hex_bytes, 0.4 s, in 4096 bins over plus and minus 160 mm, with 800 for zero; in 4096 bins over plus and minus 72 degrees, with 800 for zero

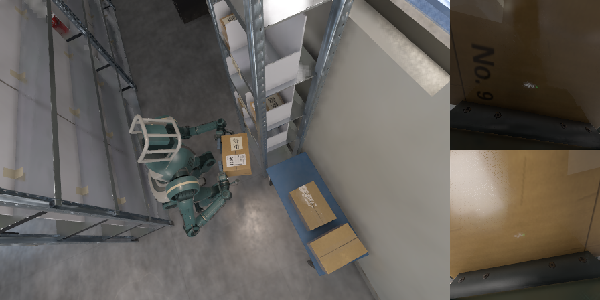R -287 1379 469, -18 -1 98, -1 100 0, 79. L -295 1378 579, -5 1 -100, 1 -100 -1, 81. Base. Camera 1619, -17 91 38, 98 19 0

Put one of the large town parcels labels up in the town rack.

80080080080080080048E80080080080080080042B80B842800
